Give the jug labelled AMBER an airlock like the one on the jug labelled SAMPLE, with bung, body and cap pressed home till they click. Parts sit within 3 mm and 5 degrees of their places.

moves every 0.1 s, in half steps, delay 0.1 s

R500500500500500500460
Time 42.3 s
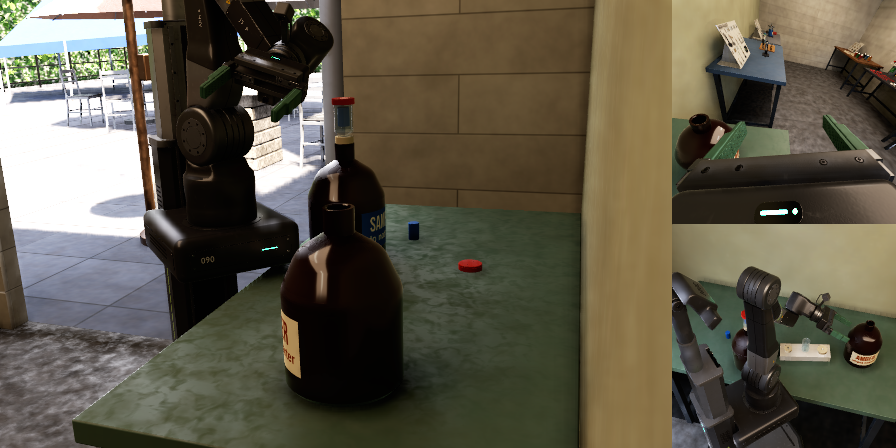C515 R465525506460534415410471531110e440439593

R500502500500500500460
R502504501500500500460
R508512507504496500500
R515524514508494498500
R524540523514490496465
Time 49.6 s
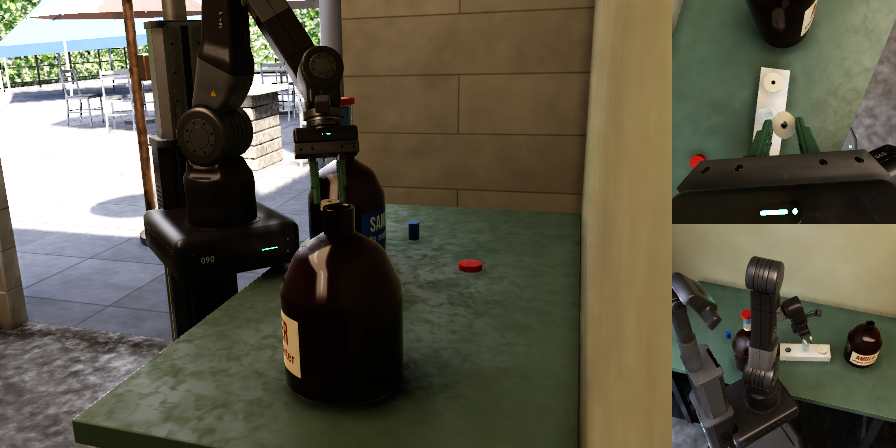C515 R496569534504594467401501490033e451440587

R500444401499506502500
R504448398499504502500
R507450397
R508452396497502501500
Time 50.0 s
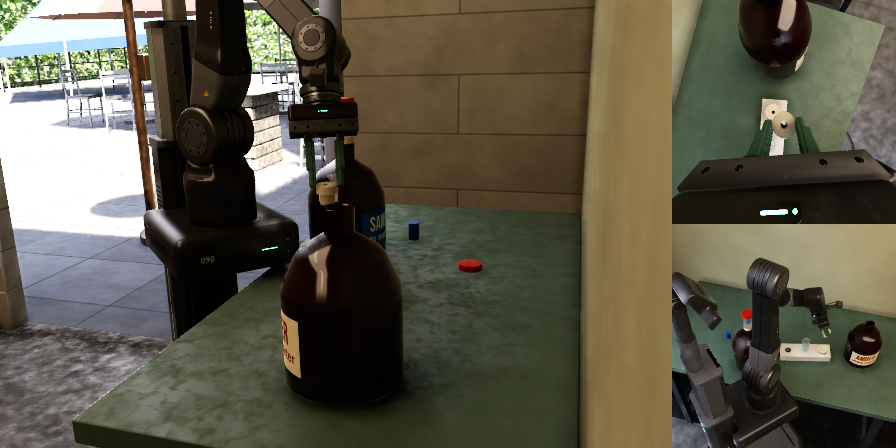C515 R497558514502594467400500493033e452440583

R511456395
R511458398497502501500
R514462401
R514466413499502502500
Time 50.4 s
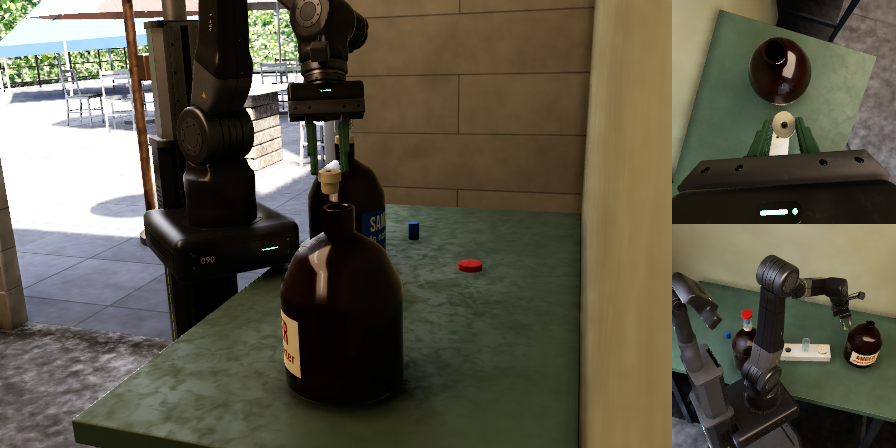C515 R499550495502594466400500494033e455441577

R510474432
R506482455
R503490476
R502494489
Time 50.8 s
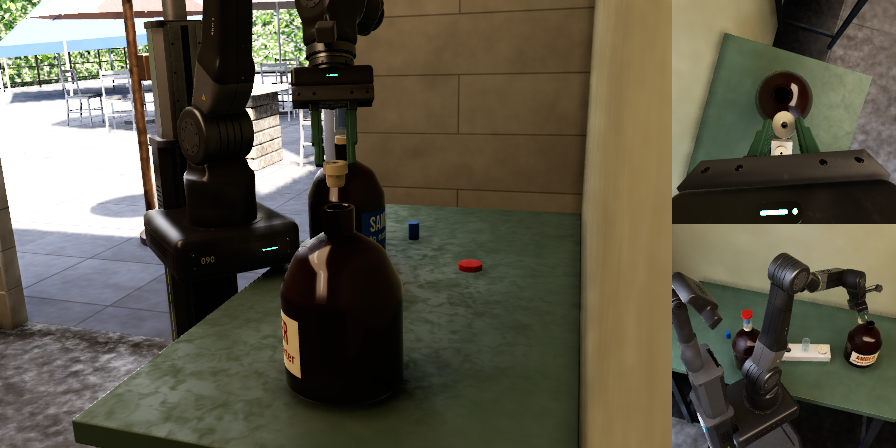C515 R501544479501594466400499495033e460444568

hold
hold
hold
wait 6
R499496497
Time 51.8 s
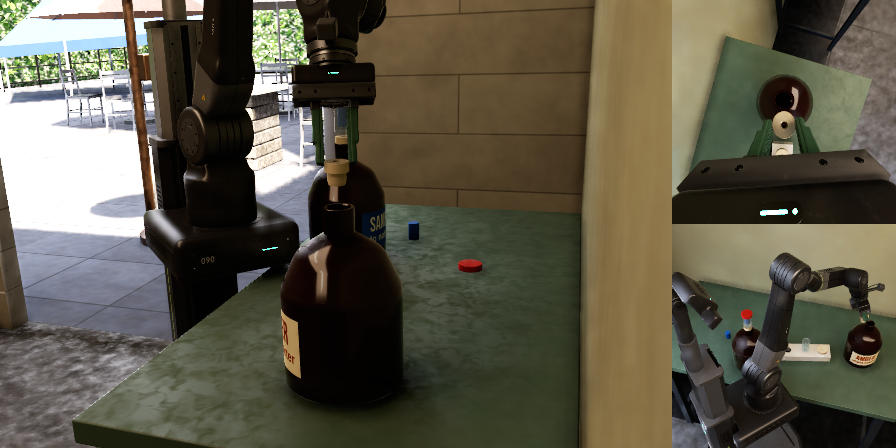C515 R501544478501594466400499495033e460444568

R500496488
R500500477
R499506467
R499512462498500499500
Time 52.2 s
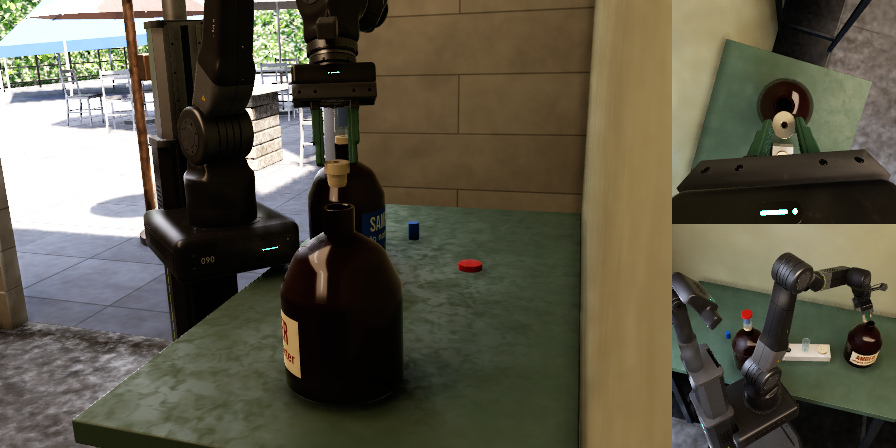C515 R502544473501594466400499495033e462445565

R499518469
R501522482
R500524493
R498520499
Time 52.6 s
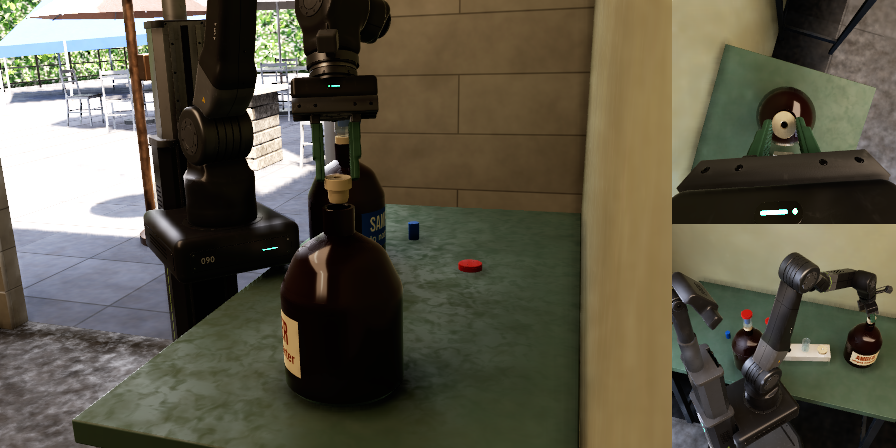C515 R502548469501594466400500495034e464447561

R499516502
R499512502
R499514502
R499516502
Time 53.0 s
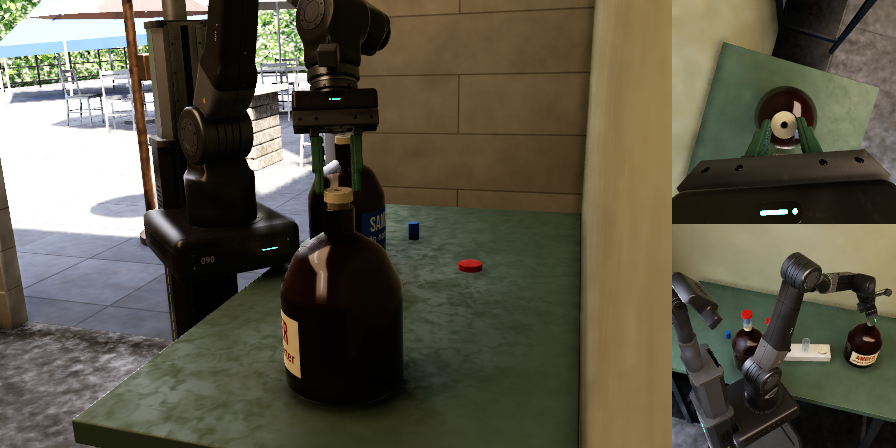C515 R502552468501594465400500495037e466448559

R498516503
R498514503
R498520503
R498522503
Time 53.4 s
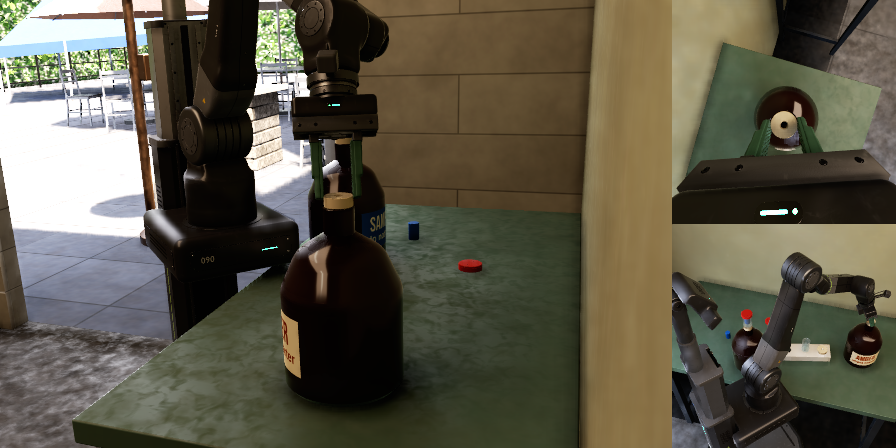C515 R502553468502593464400500495038e466448558

R499524502
R499524502504500500500
R499524502
R499524502
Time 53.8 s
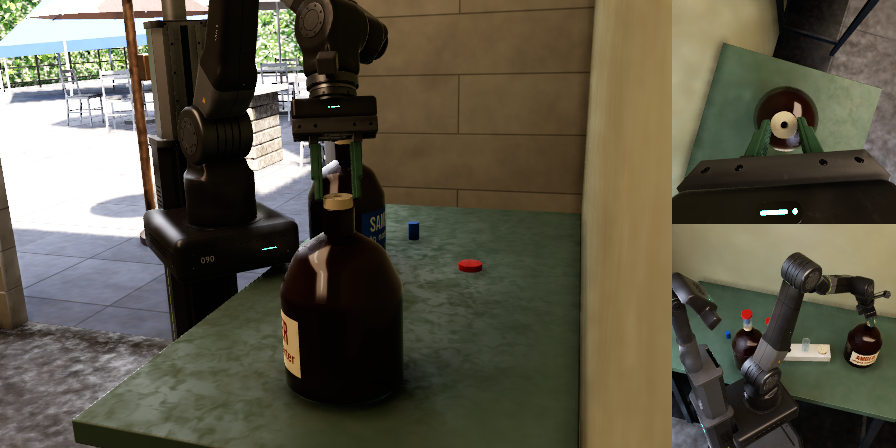C515 R502554468502593464400500495038e466449558

hold
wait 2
R500504500502500501500
R499508502504500500516
hold
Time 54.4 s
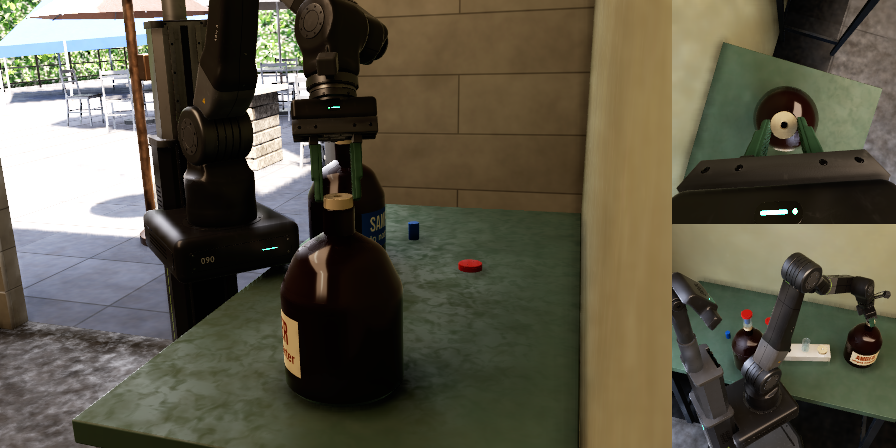C515 R502554468502593464400500494038e466449558

hold
hold
hold
hold
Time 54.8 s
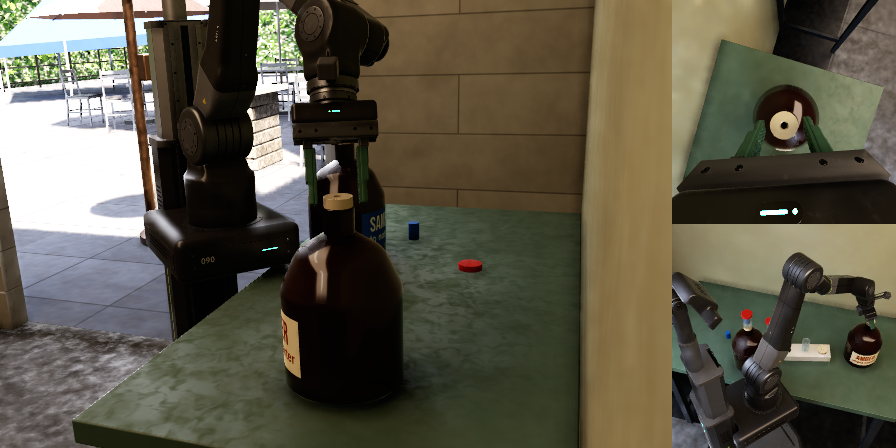C515 R502555468502594466400500494054e467449558

R498498503500500500504
R499496506
R498490511
R499478525
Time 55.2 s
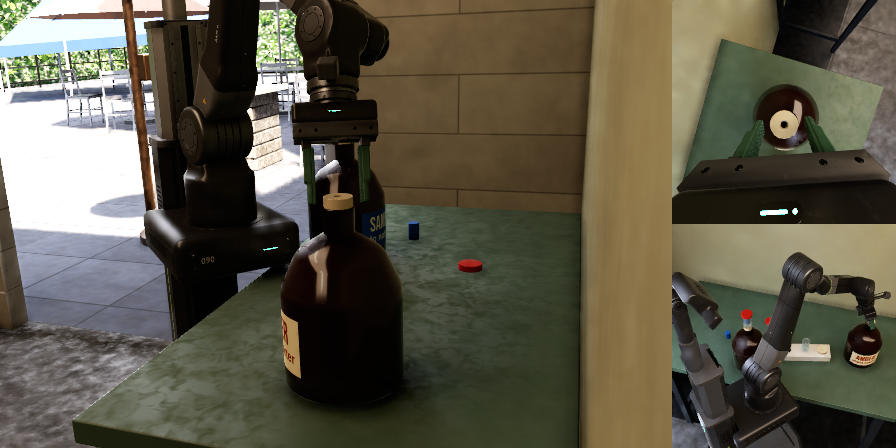C515 R502554469502594466400500495058e466449558

R498470543500502500500
R499472569500506500500
R500484591500508500500
R505504603500510500500
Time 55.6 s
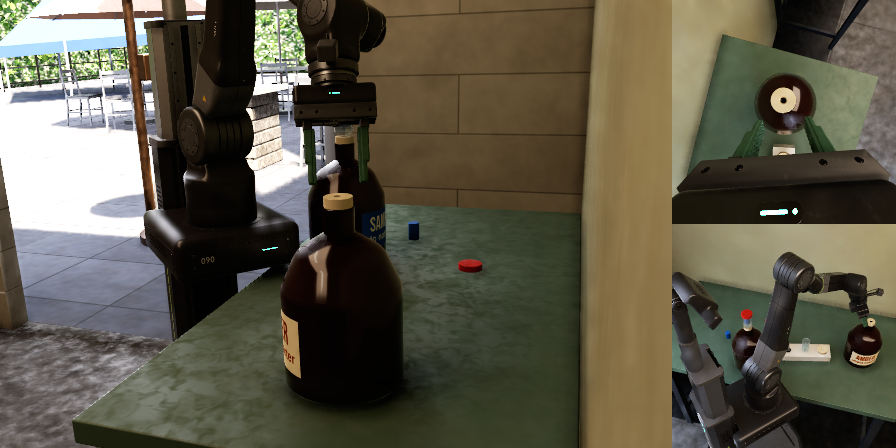C515 R502550480501594466400500497058e463445565

R507522606503512499500
R508536605503514499500
R509546603503514499500
R510554601503512499500
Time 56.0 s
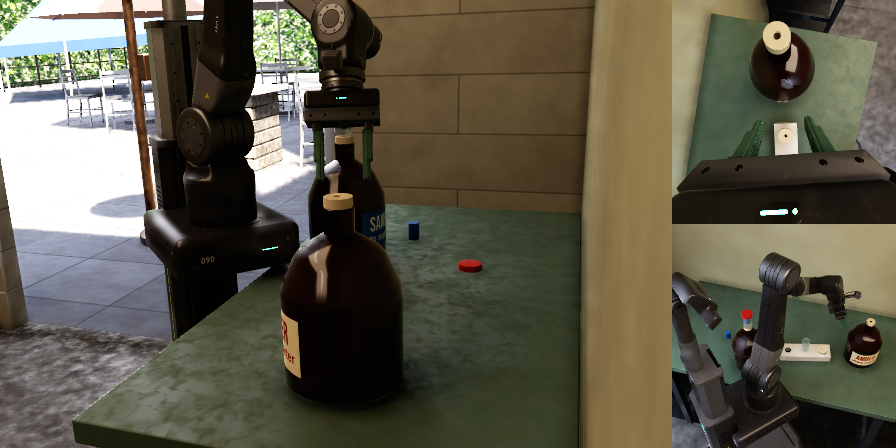C515 R504556505498594466400500508058e459442578

R510558598503512499500
R510560594503514499500
R511562592503514499500
R510562589503512499500
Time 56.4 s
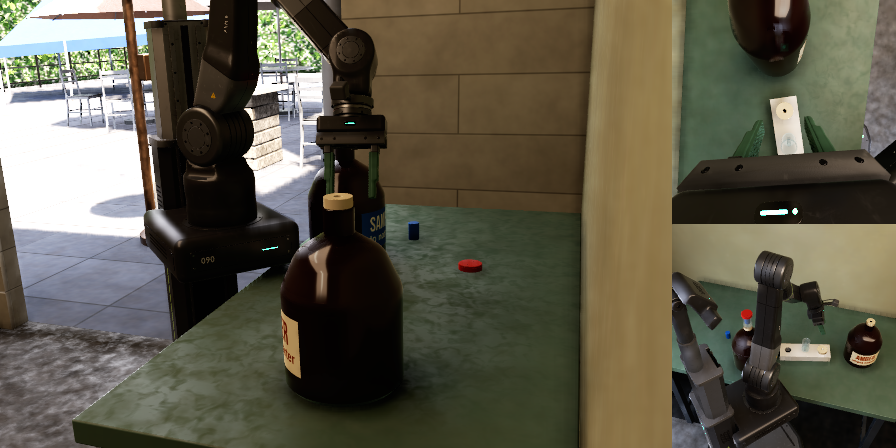C515 R506567523495594467401500516058e463442580

R510560585503510499500
R507552571503510499500
R505540554503508499500
R502524532
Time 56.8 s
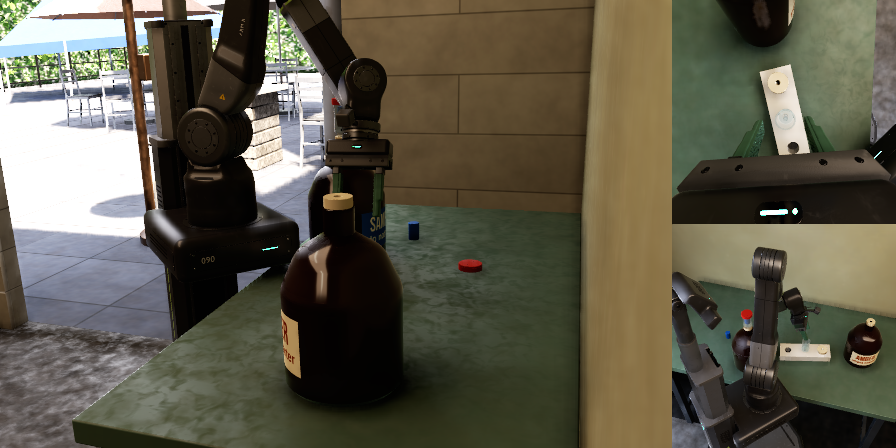C515 R508579539492595468403500524058e472445583

R501512514
R500504504
hold
hold
hold
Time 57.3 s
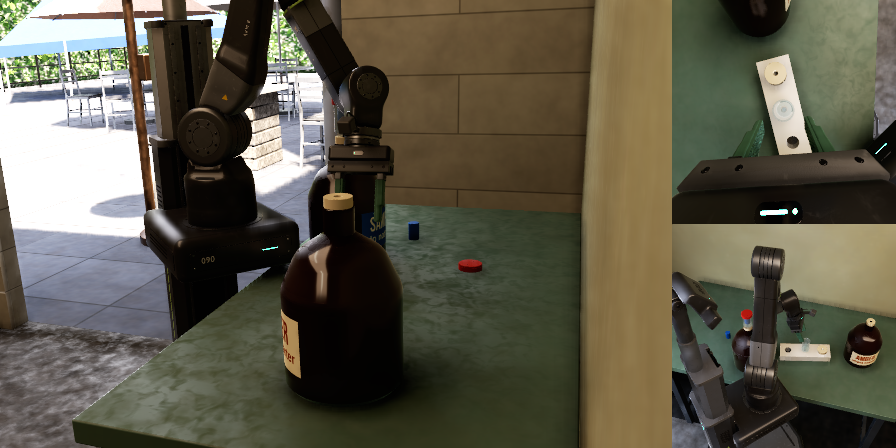C515 R509581542493595469403500525058e476446584

hold
R498502499
R498508499
R497522494
R495536488
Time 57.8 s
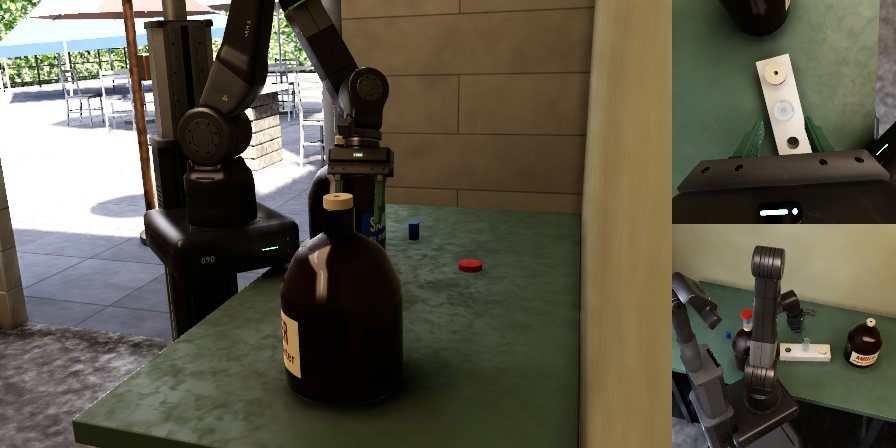C515 R509583542493595469403500525058e476446584

R497550482500502500500
R496558479
R495554481
R495544485500500500500
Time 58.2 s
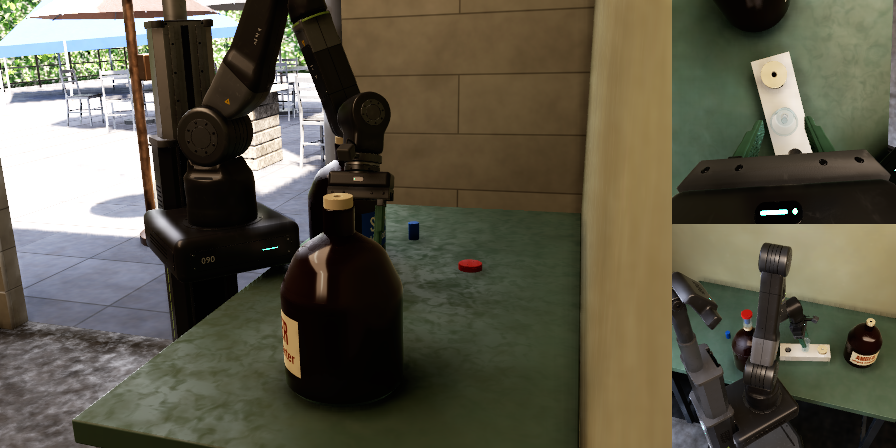C515 R508594538492595469403500526058e487452577

R496528491
R498512496
R498502499
hold
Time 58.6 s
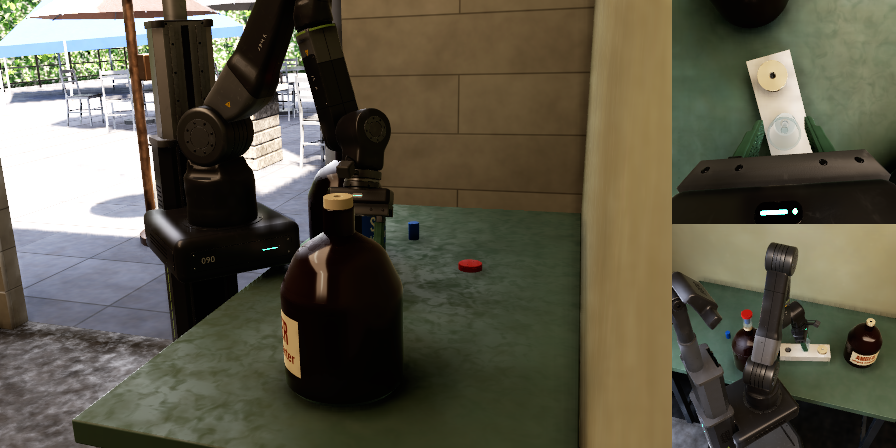C515 R508599537492595469403500526058e493456572

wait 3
R497500501500500500460
R497500501500500500460
R498500499500500500460
R500498500
hold
R499498502500500500460
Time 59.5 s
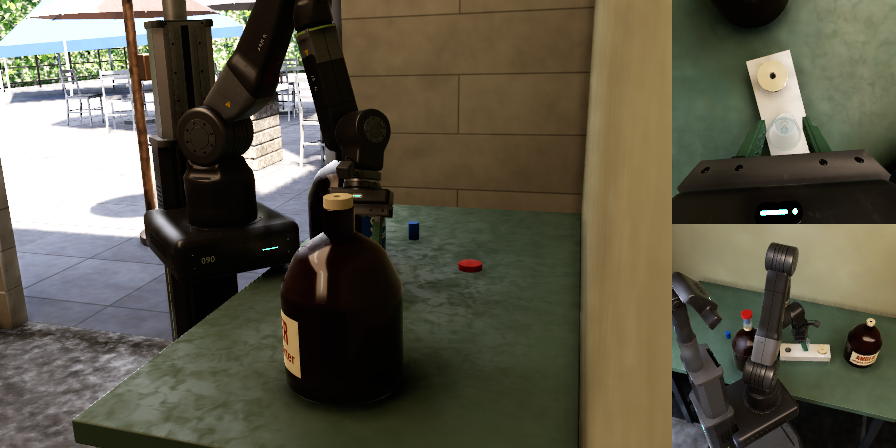C515 R508599536492595469403500526041e493456572

hold
R498500499
R498498499
R498492499
R498478499
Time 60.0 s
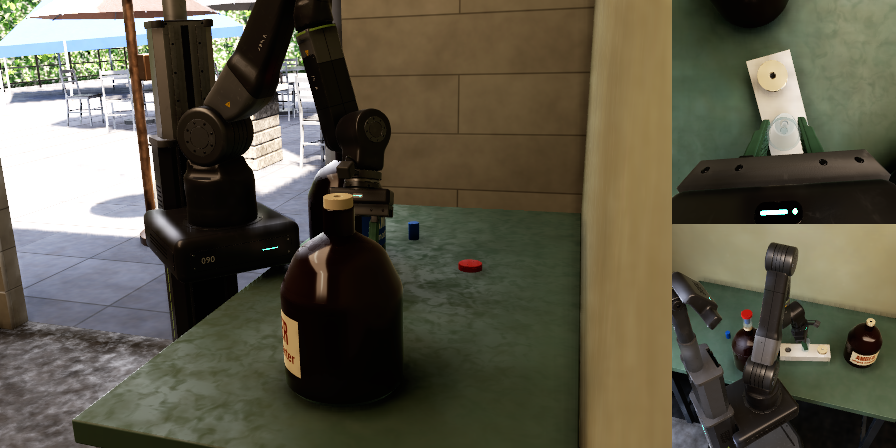C515 R508599536491595469403500526039e493456572

R498458499
R497436494
R496414486
R496404472500498500500
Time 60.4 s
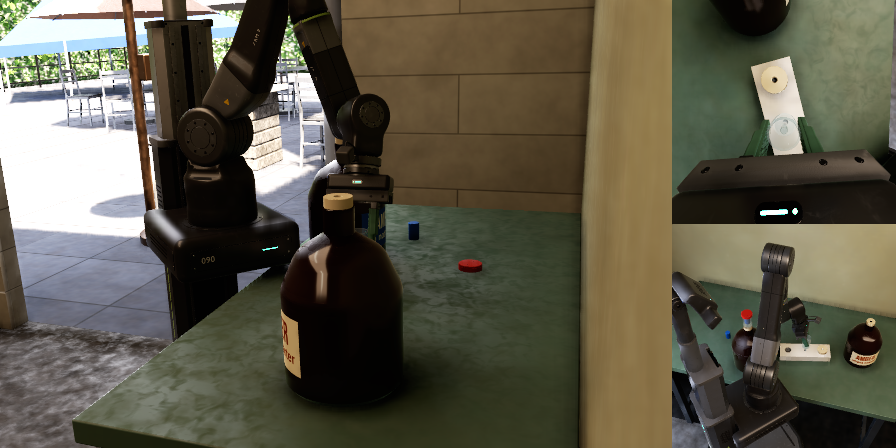C515 R508589535492595470403500526039e480449578

R495402458499496502500
R495404446499494502500
R494408439499494502500
R493412433500492500500
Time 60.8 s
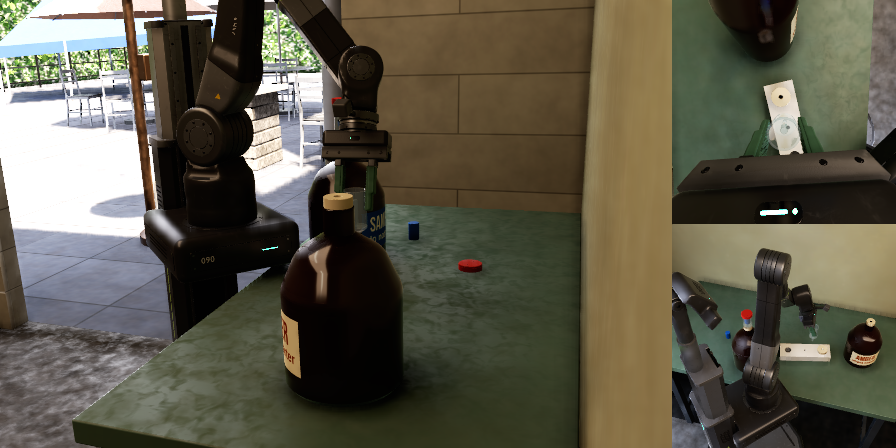C515 R507568526493595469402500522039e463442582

R493414429498492499500
R493418424497492501500
R493420422499492502500
R492424419500490500500
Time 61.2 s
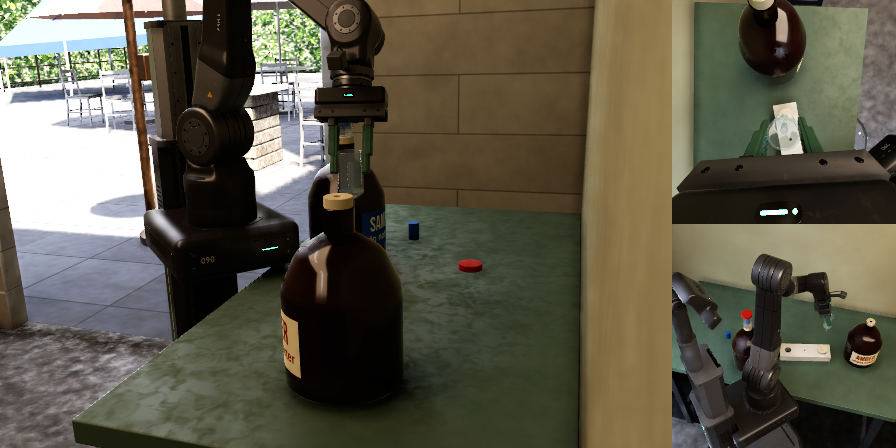C515 R505550511495595469401500516039e456441582

R492428414498488499500
R493436410497488501500
R493446405499488502500
R492460403500486500500
